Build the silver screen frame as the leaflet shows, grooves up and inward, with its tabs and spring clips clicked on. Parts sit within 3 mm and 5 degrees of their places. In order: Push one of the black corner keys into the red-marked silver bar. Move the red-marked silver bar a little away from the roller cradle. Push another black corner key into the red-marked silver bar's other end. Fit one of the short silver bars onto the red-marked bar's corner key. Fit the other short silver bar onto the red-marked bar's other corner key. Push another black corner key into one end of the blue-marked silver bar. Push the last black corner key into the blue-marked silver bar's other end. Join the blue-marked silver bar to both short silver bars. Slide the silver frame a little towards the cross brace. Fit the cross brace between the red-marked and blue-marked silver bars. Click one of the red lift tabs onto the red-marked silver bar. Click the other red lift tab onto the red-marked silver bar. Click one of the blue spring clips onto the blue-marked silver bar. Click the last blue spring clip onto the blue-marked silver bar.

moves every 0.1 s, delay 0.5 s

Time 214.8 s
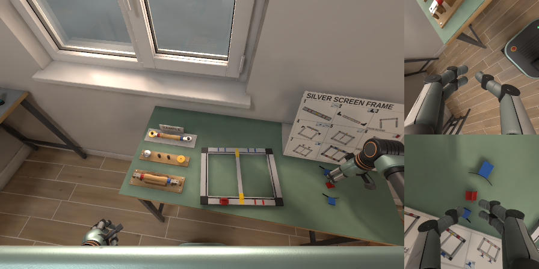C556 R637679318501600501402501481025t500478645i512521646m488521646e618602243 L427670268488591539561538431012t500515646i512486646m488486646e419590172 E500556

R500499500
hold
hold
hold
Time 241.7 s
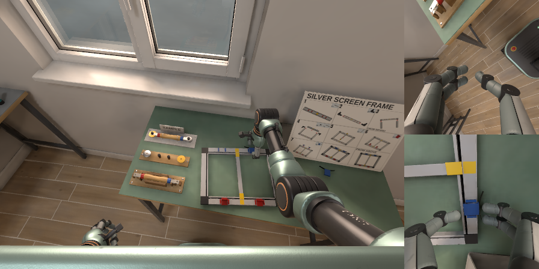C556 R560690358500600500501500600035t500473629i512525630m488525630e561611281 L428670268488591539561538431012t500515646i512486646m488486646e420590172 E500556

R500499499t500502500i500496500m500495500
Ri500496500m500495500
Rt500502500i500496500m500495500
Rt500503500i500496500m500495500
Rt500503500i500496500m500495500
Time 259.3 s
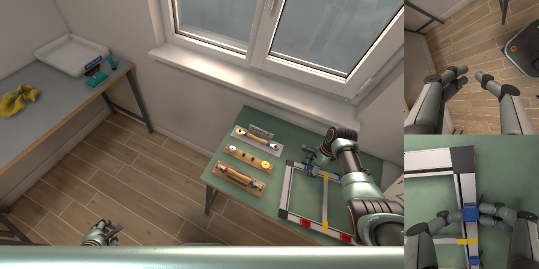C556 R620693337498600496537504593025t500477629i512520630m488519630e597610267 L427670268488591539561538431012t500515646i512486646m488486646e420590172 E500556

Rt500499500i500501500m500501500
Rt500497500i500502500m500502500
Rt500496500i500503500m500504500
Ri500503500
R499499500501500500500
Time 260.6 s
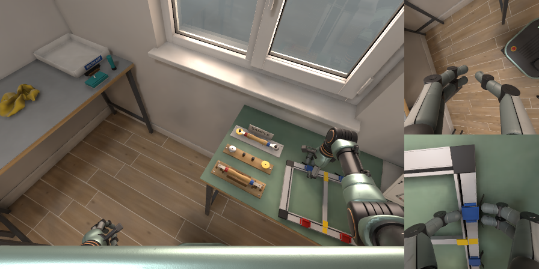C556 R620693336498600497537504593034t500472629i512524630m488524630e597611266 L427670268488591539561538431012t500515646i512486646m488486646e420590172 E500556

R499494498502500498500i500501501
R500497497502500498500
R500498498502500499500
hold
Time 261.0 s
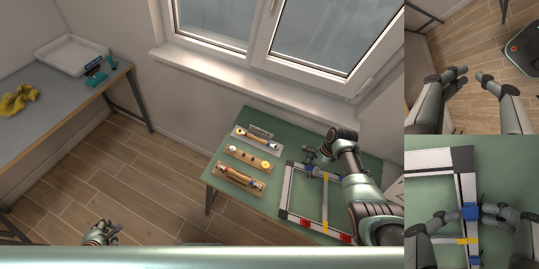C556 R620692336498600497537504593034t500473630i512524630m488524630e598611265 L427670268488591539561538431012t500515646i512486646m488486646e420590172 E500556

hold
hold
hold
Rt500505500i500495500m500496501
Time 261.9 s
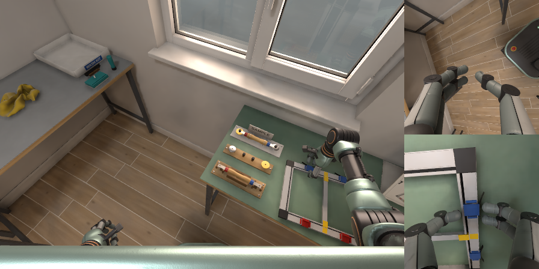C556 R619690336500600500537500593034t500474630i512525631m488524630e599612262 L427670268488591539561538431012t500515646i512486646m488486646e420590172 E500556

Rt500503500i500495500m500495500
Rt500504500i500495500m500495500
Rt500504500i500495500m500494500
Rt500504500i500495500m500495500
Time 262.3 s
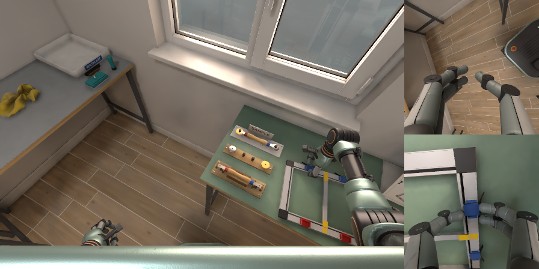C556 R619690336500600500537500593023t500479630i512519631m488519631e599612262 L427670268488591539561538431012t500515646i512486646m488486646e420590172 E500556

Rt500504500i500495500m500494500
Rt500505500i500494500m500494500
Rt500505499i500494499
Rt500505499
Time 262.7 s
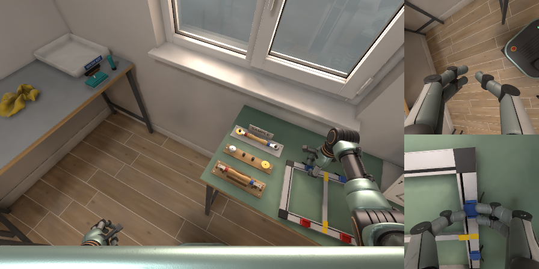C556 R619690336500600500537500593012t500483630i512513631m488512631e599612262 L427670268488591539561538431012t500515646i512486646m488486646e420590172 E500556

Rt500505499
Rt500504500i500499500
Rt500502500m500499499
Rt500501499i500498500m500498499
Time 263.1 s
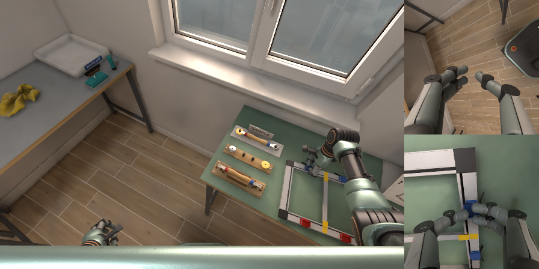C556 R619690336500600500537500593001t500488630i512506631m488506631e599612262 L427670268488591539561538431012t500515646i512486646m488486646e420590172 E500556

Rt500503497i500496498m500496497
Rt500505496i500495497m500495497
R500500499m500495497
R500501499t500501500i500499500m500499500
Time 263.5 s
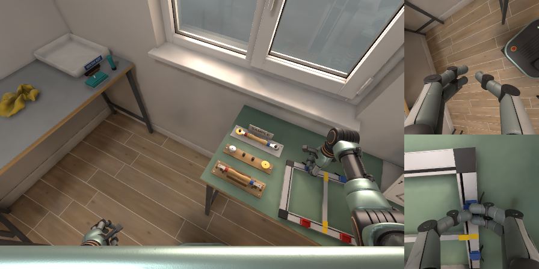C556 R619690336500600500537500593000t500493629i512504631m488504631e599612262 L427670268488591539561538431012t500515646i512486646m488486646e420590172 E500556

R500502499t500499501i500500501m500500501
R500503500
R499503500
R499503499i500500499
R499504499
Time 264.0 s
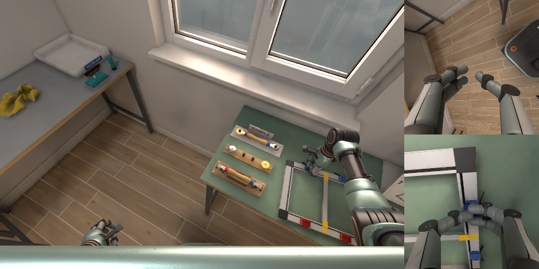C556 R620691336500600500537500593000t500494628i512502629m488502629e599612262 L427670268488591539561538431012t500515646i512486646m488486646e420590172 E500556

R499506498t500502499i500499499m500499499
R499508498t500504498i500498499m500498499
R499510498t500505497i500497498m500497498
R499512498i500497499
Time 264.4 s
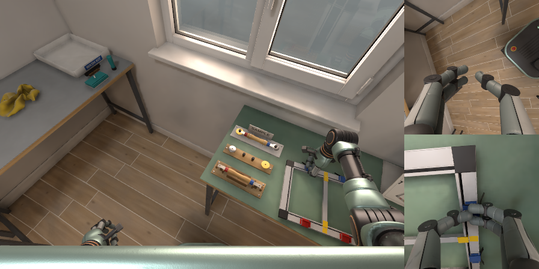C556 R620692336500600500537500593000t500493629i512502630m488502630e598612263 L427670268488591539561538431012t500515646i512486646m488486646e420590172 E500556

R499513497t500504499
R499513497
R499513497m500498501
hold
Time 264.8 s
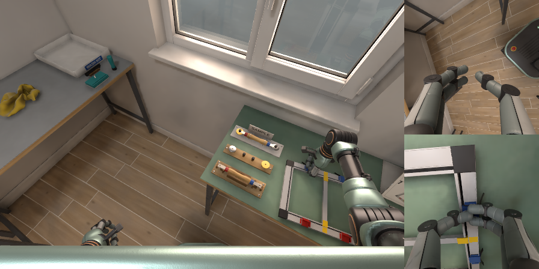C556 R620693337501600501537499593000t500494627i512502628m488502628e598612264 L428671268488591540561538431012t500515646i512486646m488486646e420590172 E500556

hold
hold
R499511496
R499509496
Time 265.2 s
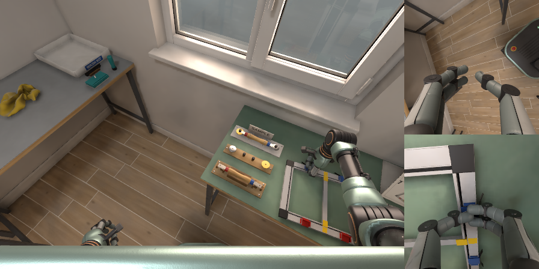C556 R621693338501600501537499593000t500495626i512501627m488501627e598611265 L428671269488591540561538431012t500515646i512486646m488486646e421590173 E500556

R499507497
R499504497
R499502497
R499500497
R499499497
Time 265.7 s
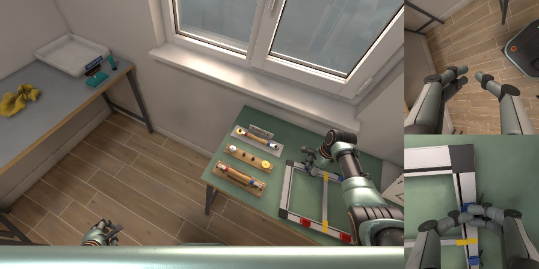C556 R620693337501600501537499593000t500495626i512501627m488501627e598612265 L428671269488591540561538431012t500515646i512486646m488486646e420590173 E500556

R499499498
R499498498
R499497499
hold
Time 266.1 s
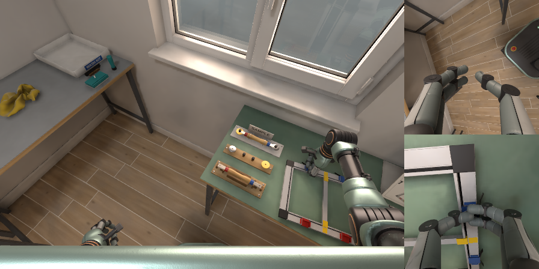C556 R620693336500600500537500593000t500495627i512502629m488502629e598612263 L427670268488591539561538431012t500515646i512486646m488486646e420590172 E500556

hold
hold
R500499499
Rt500501500i500499500m500499500
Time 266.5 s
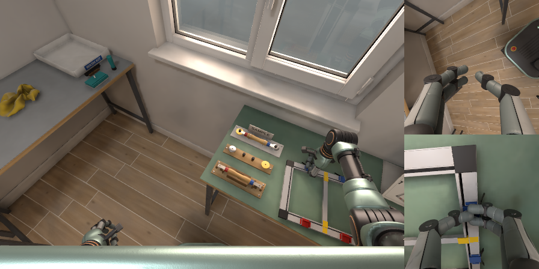C556 R619692336500600500537500593000t500495628i512502629m488502629e598612262 L427670268488591539561538431012t500515646i512486646m488486646e420590172 E500556

Rt500499501i500501501m500501501
hold
hold
hold
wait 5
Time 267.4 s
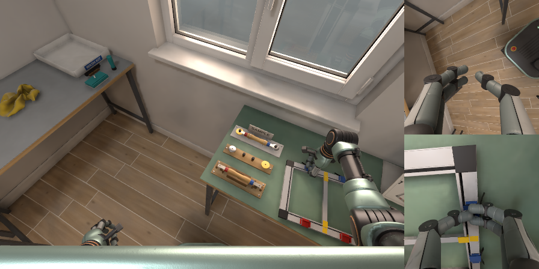C556 R620692336500600500537500593000t500494629i512503630m488503630e598612262 L427670268488591539561538431012t500515646i512486646m488486646e420590172 E500556

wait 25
R500492499t500498501i500502501m500502501
R499485498501500500500t500486505i500515505m500515505
R493476493504500499500t500474507i500525508m500525508
R486469486506500498500t500470507i500532507m500532507
R481466479508500497500
R476466475510500497500t500489502
R472466472512500497500
R470467471513500497500
R469468470513500497500
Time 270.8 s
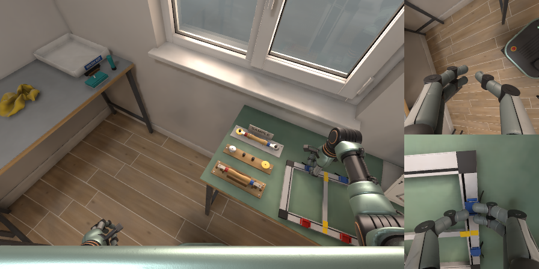C556 R618686335501600503537497593014t500482633i512514635m488514635e601612257 L427670268488591539561538431012t500515646i512486646m488486646e420590171 E500556

R467470469514500497500
R470476472513499497500
R476482478510499498500
R483487485507500499500
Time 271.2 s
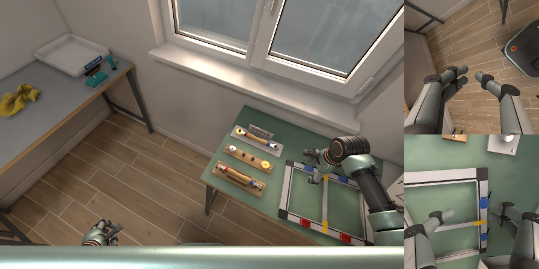C556 R608670324507598520536479591058t500461638i512537638m488537639e612608231 L427670268488591540561538431012t500515646i512486646m488486646e420590172 E500556

R489492491505500499500
R493496494503500499500
R496498497
R498499499
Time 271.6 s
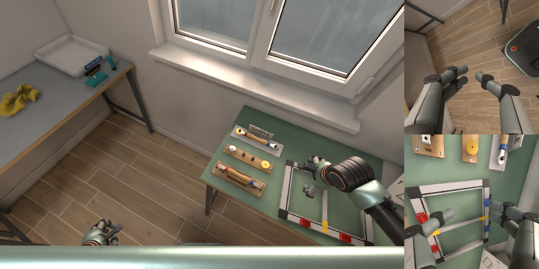C556 R596660313511592537535462586059t500461638i512537638m488537639e617600217 L427670268488591540561538431012t500515646i512486646m488486646e420590172 E500556

hold
hold
hold
hold
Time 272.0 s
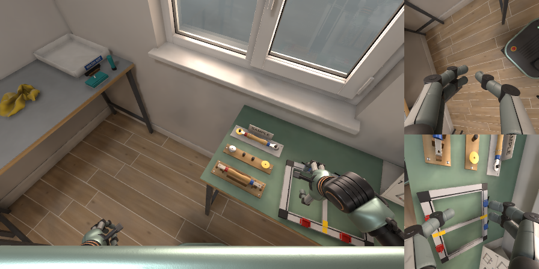C556 R590655308512589545534454582059t500461638i512537638m488537639e617598210 L427670268488591540561538431012t500515646i512486646m488486646e420590172 E500556

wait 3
Rt500498501i500502501m500502501
Rt500490505i500509505m500509505
Rt500478509i500517508m500517508
Rt500472507i500530507m500530507
Rt500477504i500528504m500528504
hold
Rt500492499
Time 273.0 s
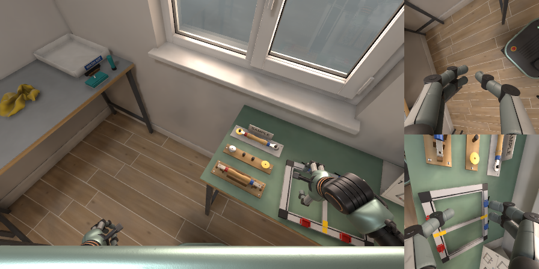C556 R590655308512589544534454582064t500459639i512540640m488540640e617598210 L427670268488591540561538431012t500515646i512486646m488486646e420590172 E500556

hold
hold
hold
R500503502499506503500t500510500i500491500m500491500
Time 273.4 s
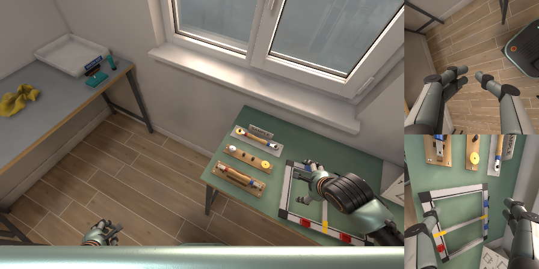C556 R590655308512589544534454582126t500430646i512573647m488573647e617598210 L427670268488591540561538431012t500515646i512486646m488486646e420590172 E500556

R500507503498512506500t500512500i500488500m500488500
R500511505497519510500t500511500m500490499
R499514506495525513500t500508499i500491499m500491499
R500516506494527513500t500506499i500490499m500490499
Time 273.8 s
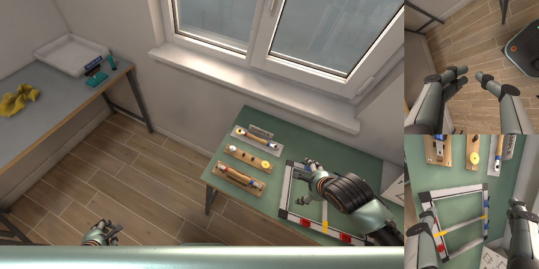C556 R590655308512589544534454582126t500425645i512574647m488574647e617598210 L427670268488591540561538431012t500515646i512486646m488486646e420590172 E500556

R500516506494528512500t500506500i500489500m500489500
R500517506494528511500t500506500i500489500m500488500
R500517507494528510500t500507500i500488500m500488500
R500517507493529509500t500507500i500489500m500488500
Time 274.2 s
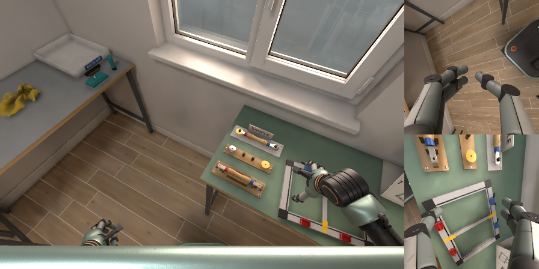C556 R590660309511592537561465571106t500438646i512561647m488561647e610605213 L427670268488591540561538431012t500515646i512486646m488486646e420590172 E500556

R500516506493529508500t500508500i500488500m500488500
R500517506493529507500t500508500i500495500m500495500
R500517506493529506500t500508500i500495500m500495500
R500517506492528505500t500509500i500496500m500497500
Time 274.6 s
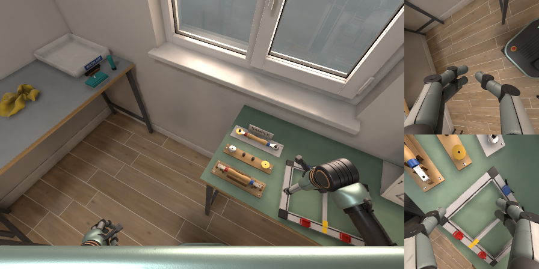C556 R590667311508596525587481546088t500445646i512550647m488550647e605611218 L427670268488591540561538431012t500515646i512486646m488486646e420590172 E500556

R501517505492527504500t500509500
R501514504494522503500t500501500i500496500m500496500
R500511503496515502500t500502500i500499500m500499500
R500509501498508501500t500503500i500497500m500498500
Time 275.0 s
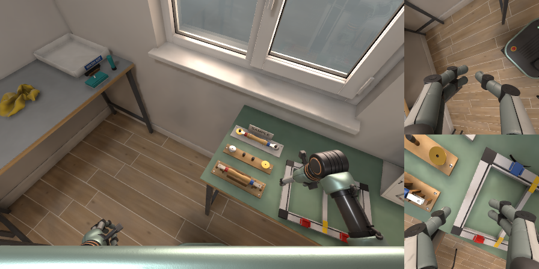C556 R590675314504599512600495505068t500454645i512539647m488538647e598617227 L427670268488591540561538431012t500515646i512486646m488486646e420590172 E500556

R500505500t500508499i500495499m500495499
R500502499t500501500i500499500m500499500
R500501499t500500501i500502500m500501500
Rt500498500
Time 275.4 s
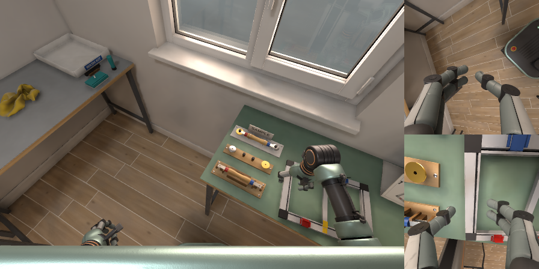C556 R591682315501600501595500469057t500461645i512535647m488535647e593620235 L427670268488591539561538431012t500515646i512486646m488486646e420590172 E500556

hold
hold
hold
R500504500t500504500i500496500m500496500
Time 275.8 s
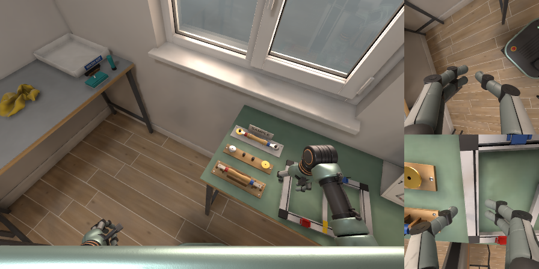C556 R591684316500600500594500465051t500464645i512533647m488533647e591620237 L427670268488591540561538431012t500515646i512486646m488486646e420590172 E500556

R500509500500501500500t500505500i500495500m500495500
R499512500i500495500m500495500
R499512500501500500500t500505500i500495500m500495500
R500511499t500504500i500495500m500495500
R501509499t500504500i500495500m500495500
R500505500t500504500i500495500m500495500
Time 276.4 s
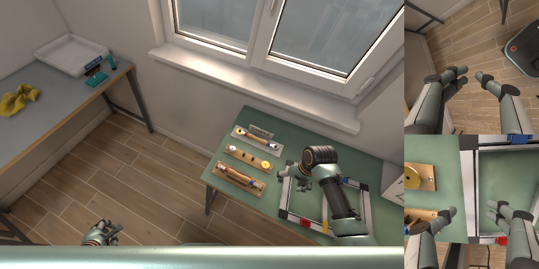C556 R591686316500600499594500465051t500465645i512534647m488533647e590621237 L427670268488591540561538431012t500515646i512486646m488486646e420590172 E500556

Rt500504500i500495500m500495500
Rt500504500i500495500m500495500
Rt500504500i500495500m500495500
Rt500504500i500495500m500495500
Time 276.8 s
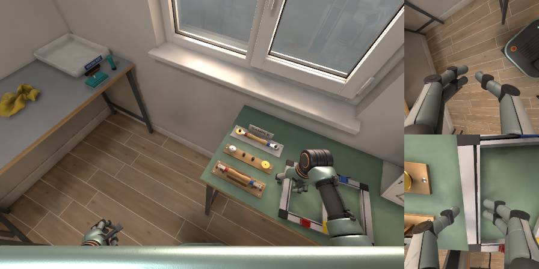C556 R590690316500600500594500465041t500470645i512529647m488528647e589621237 L427670268488591539561538431012t500515646i512486646m488486646e420590172 E500556

Rt500499500i500495500m500499500
Rt500502499i500498499m500498499
Rt500506498i500496498m500496498
Rt500510497i500495498m500494498
